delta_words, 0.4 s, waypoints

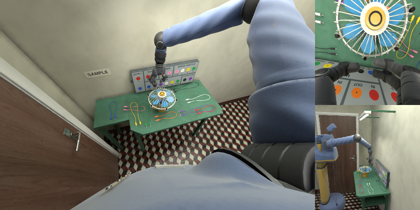R 1 618 710, -7 100 7, -91 -3 -42, 30, tips 0 -30 159, 15 22 160, -15 22 160. Base. Head -12 53. Camera 850, 0 80 60, 100 0 0

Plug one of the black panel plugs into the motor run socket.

R right 4 near 2 tipnear 1 ccw 2 close 12t500509497i500495498m500495498 B500500500
